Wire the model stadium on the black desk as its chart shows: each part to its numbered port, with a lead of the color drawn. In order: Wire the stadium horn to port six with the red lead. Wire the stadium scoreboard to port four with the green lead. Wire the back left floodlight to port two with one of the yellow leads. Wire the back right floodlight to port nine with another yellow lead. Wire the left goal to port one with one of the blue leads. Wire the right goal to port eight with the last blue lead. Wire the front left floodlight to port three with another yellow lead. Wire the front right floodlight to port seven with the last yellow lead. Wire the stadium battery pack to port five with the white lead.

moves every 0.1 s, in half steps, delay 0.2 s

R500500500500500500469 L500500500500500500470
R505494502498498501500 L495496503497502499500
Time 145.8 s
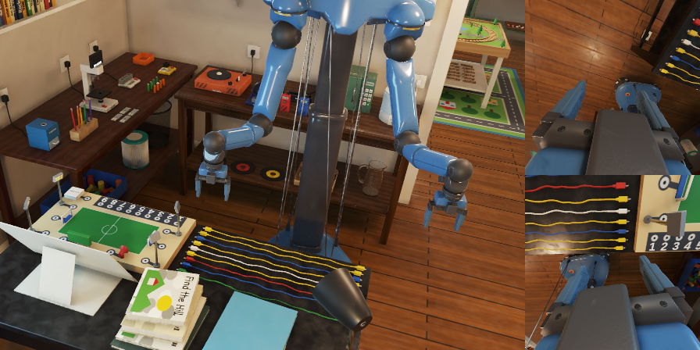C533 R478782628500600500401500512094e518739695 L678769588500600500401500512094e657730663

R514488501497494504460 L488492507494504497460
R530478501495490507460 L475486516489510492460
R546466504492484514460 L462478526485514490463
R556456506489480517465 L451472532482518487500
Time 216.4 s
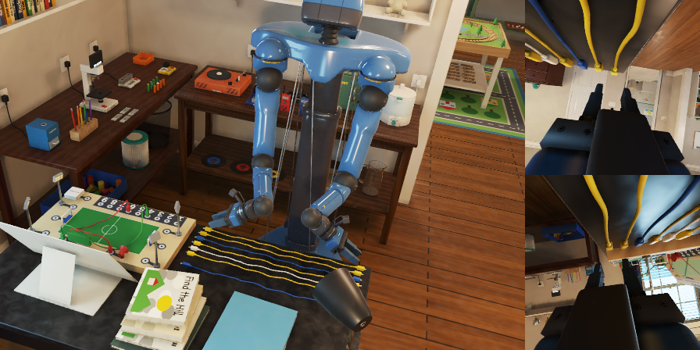C533 R476820638417553519478500402035e525791707 L617820597580553472533500594035e611791682

R488522503500506500500 L512522497500496500500
R492522502 L508522500
R496522501 L504522501
R498518501 L504518499
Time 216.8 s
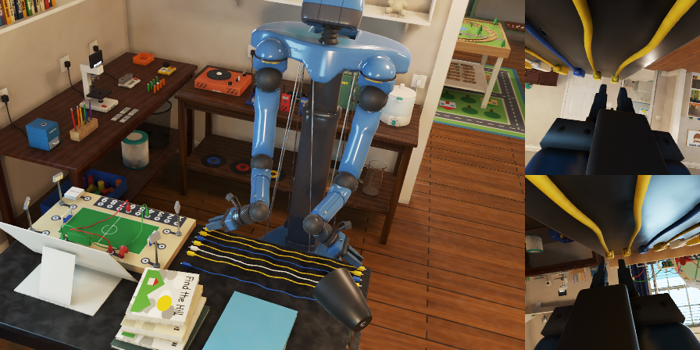C533 R473825639418553524472500404022e524790705 L620825596581553476529500596022e611790680

R498514501 L502514499
hold
L500502500
hold
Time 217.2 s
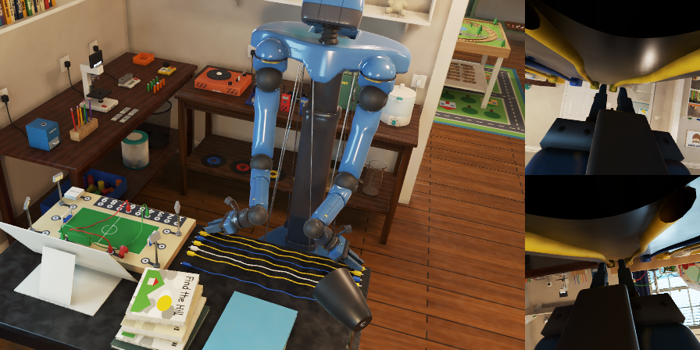C533 R473828639418553524472500404022e523790704 L620828596581553476529500596022e611790680

R500504500499500498478 L500502500500500500478
hold
hold
hold
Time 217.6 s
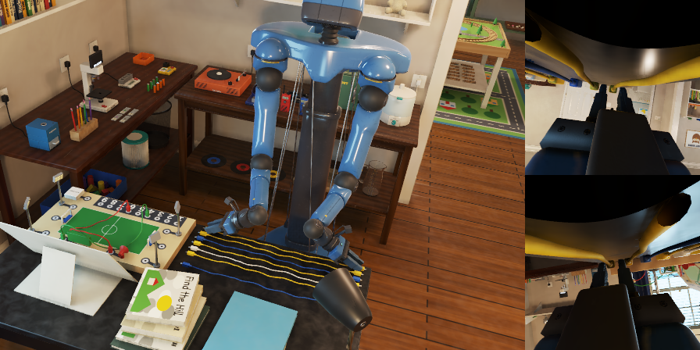C533 R473828639418553523472500404022e523790704 L620828596581553475529500596022e611790680

hold
hold
hold
hold
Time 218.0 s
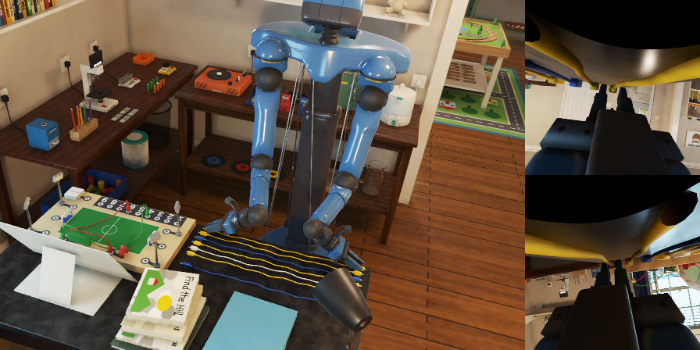C533 R473828639418553524472500404012e523790704 L620828596581553475529500596022e611790680

hold
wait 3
R500498500 L499496498
R500490500 L499488498
R501474502496502499500 L501476502497498505500
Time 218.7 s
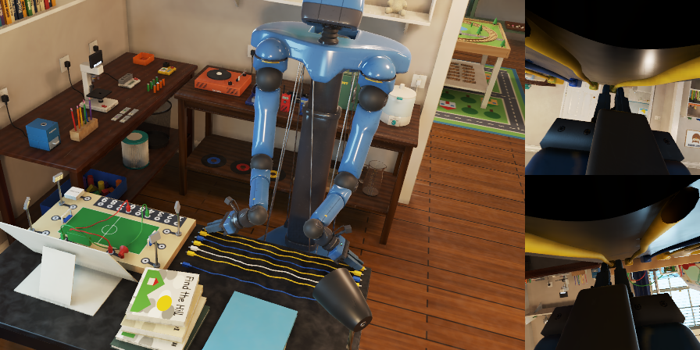C533 R473828639419553523472500404012e523790705 L620828596581553476529500596012e611790680

R505462505488504495500 L498464509493496510500
R513456511474508491500 L494454516485492521500
R516452514465512487500 L491450521478486531500
R519448515458516483500 L491450526473484537500
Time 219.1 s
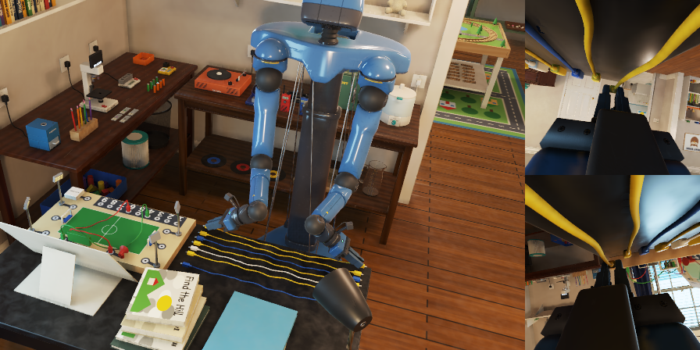C533 R474822639421557521470494405012e523791708 L620822597578557475527506596012e613791682

R521448515455518482500 L489450528472482539500
R521450517453518482500 L489450528470482540500
R521452517453516482500 L489450526470482540500
R520454519454514484500 L489452528472484539500
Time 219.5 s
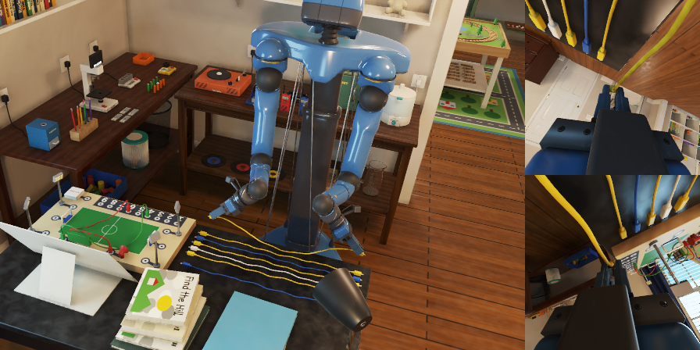C533 R478811643431572509457469415012e523794715 L617811603563572470509531594012e617794688

R521454521456514483500 L492454529471484537500
R521454523455516482500 L495454533472484539500
R519454524453518482500 L493454535472484539500
R520454526455516482500 L493456535472484539500
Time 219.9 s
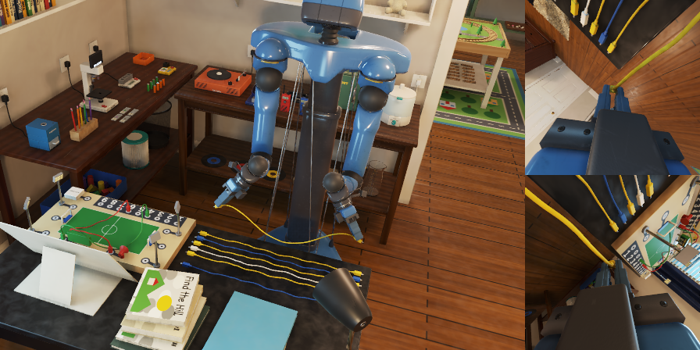C533 R483801647441580488443449436012e523796723 L615801609544580459485551585012e621795695

R519458524460514482500 L495458533475484536500
R515468517471512485500 L496468524481488528500
R509480510481508491500 L498480513488492518500
R503492503491504496500 L499492504494496508500
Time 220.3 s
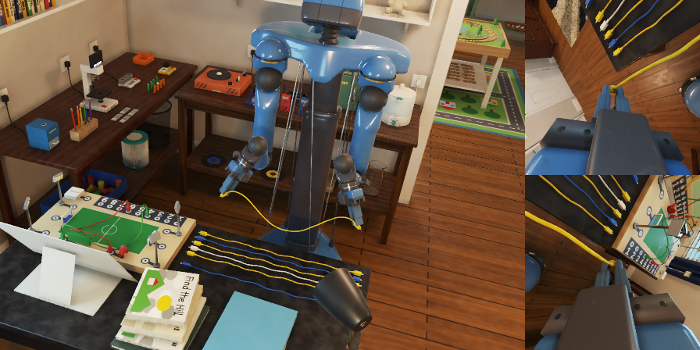C533 R487791652450581469429441461012e524797730 L614791616527581447460559570012e625797702

R500498500
hold
hold
hold
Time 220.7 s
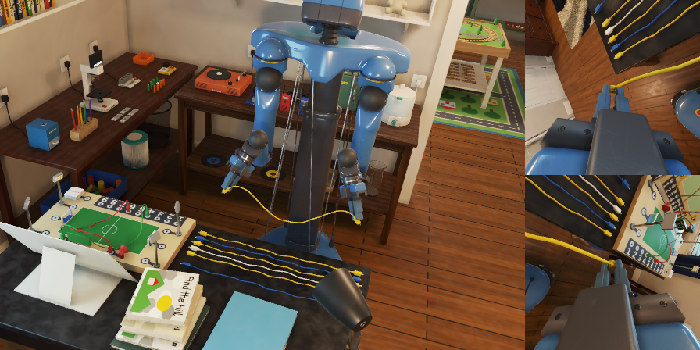C533 R488789653451580465427441467012e524797732 L614789617523580444455560567012e625797703

hold
hold
hold
hold
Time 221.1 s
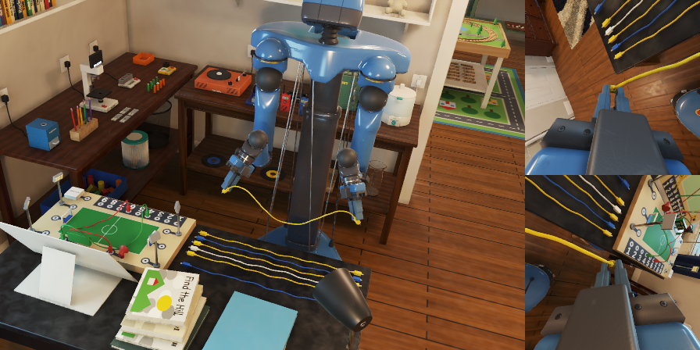C533 R488789653451580465427441467012e524797732 L614789617523580444455560567012e625797703

B501496500
B501488500
L496498501 B502479500
B504470499
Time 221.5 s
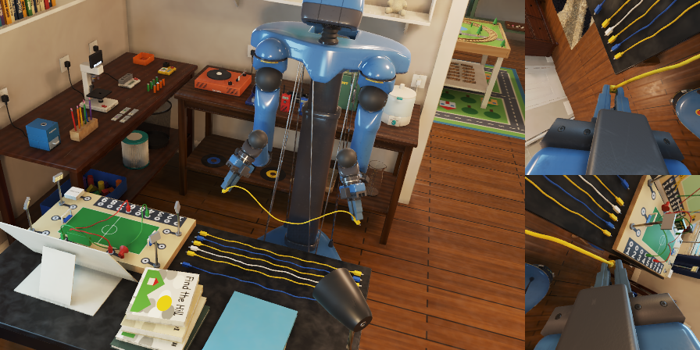C533 R487789653451580465427440467012e522797732 L612790618523580444455559567012e623797704

B505462499
B505455499
B506450499
B507445499
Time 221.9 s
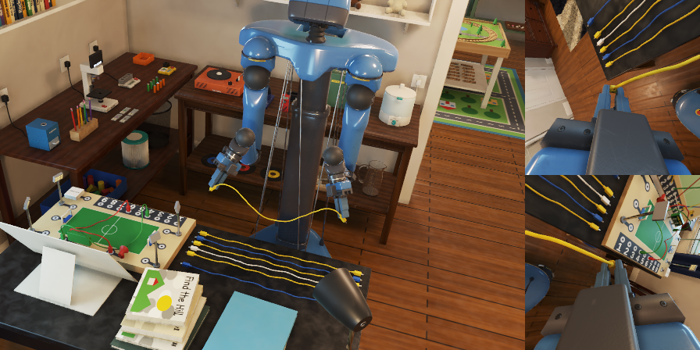C533 R470789656451580465427441467012e506797735 L595789620523580444455560567012e607797706

B507440499
B507437499
B508435498
B508434498
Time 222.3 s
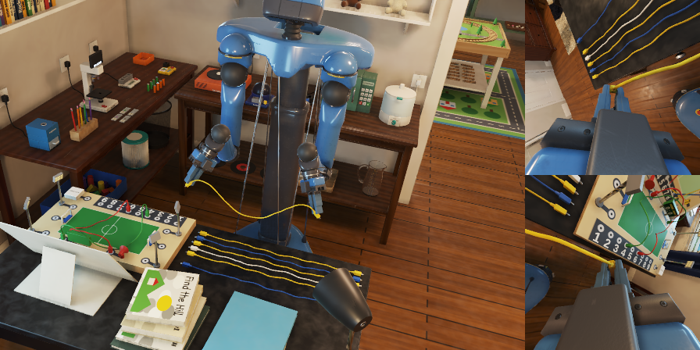C533 R444789661451580465427441467012e480797739 L569789624523580444455560567012e581797710

B508434499
B508436499
B507439499
B507443499
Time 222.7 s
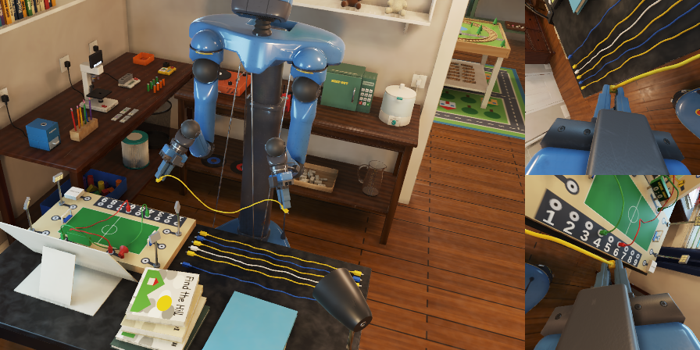C533 R415789666451580466426441468012e451797744 L540789629523580444456560567012e552797714

B506448499
B506454499
B505461499
B504469499
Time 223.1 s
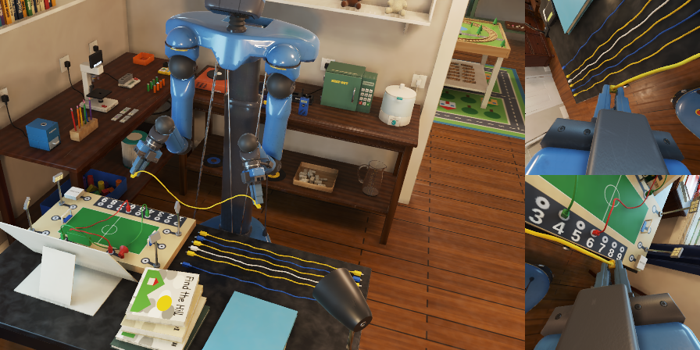C533 R391790670451580466426441468012e428797748 L516789633523580444456560567012e529797718

B502477499
B502485500
hold
hold
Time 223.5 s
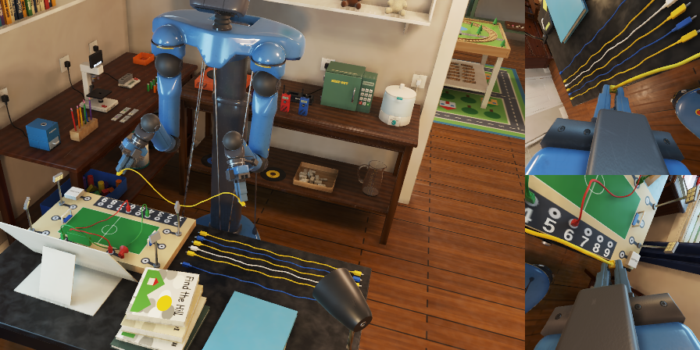C533 R380790672451580466426441468012e417797750 L505789635523580444456560567012e518797720

hold
hold
hold
hold
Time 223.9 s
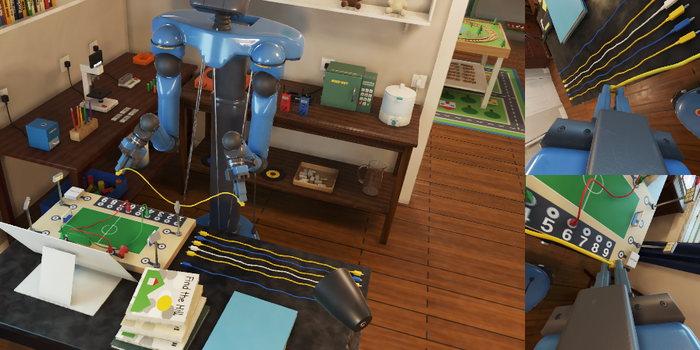C533 R381789672450580466426440468012e417797750 L506789634522580444456559567012e518797720

R498502501499502496500 L484500503499498502500
R498502501496506493500 L471500507496494507500
R496504501493510490500 L447500512494488514500
R494506502491512484500 L425502516493484519500
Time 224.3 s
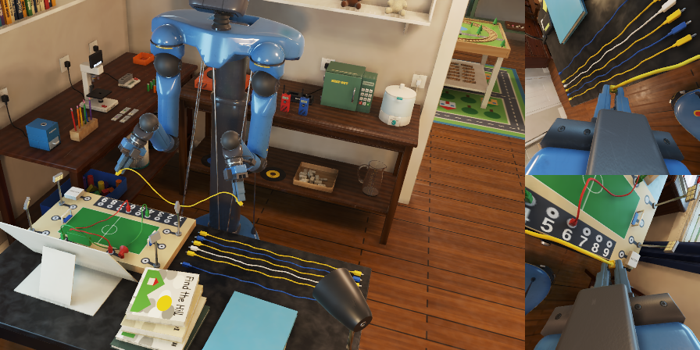C533 R380790672452581466424442470012e417797750 L502789635522579443453560565012e517797720

R493508504488514481500 L413502518492484523500
R490508503487516479500 L410502519491484526500
R492508502488516481500 L410502519491484526500
R494506502488516481500 L412500518493482527500
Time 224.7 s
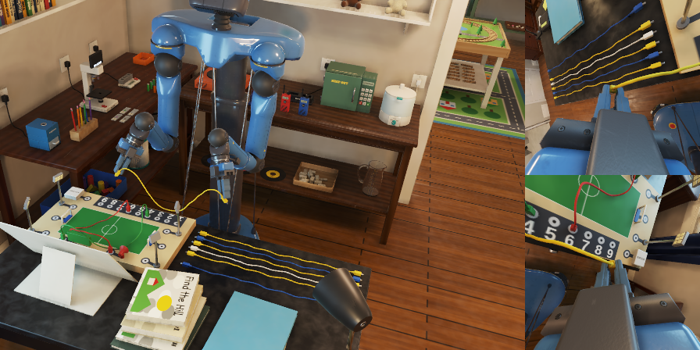C533 R378792672460584464414451483012e416797751 L484790639516579441436554555012e514796719

R494508502488516481500 L412502518496482528500
R492508502487516479500 L410502519496484528500
R493508504487516479500 L410502519497484526500
R493508504488516481500 L410500519499482525500
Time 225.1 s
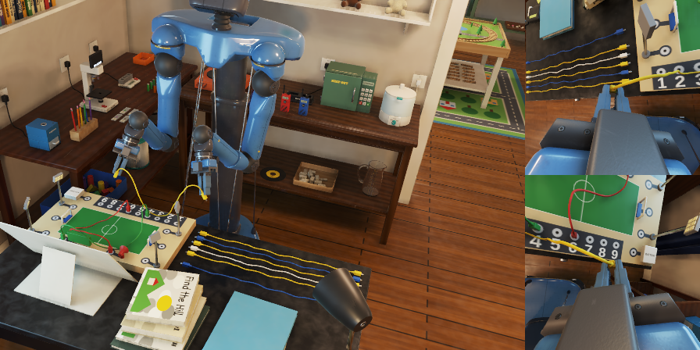C533 R377793673468586460407464498012e416797752 L464790643509579439420542543012e508795716

R492508502488516481500 L410500519502482527500
R492508502488516481500 L412502514502480527500
R492508502488516481500 L420502497504478522500
R492508502490514480500 L428502476508476519500
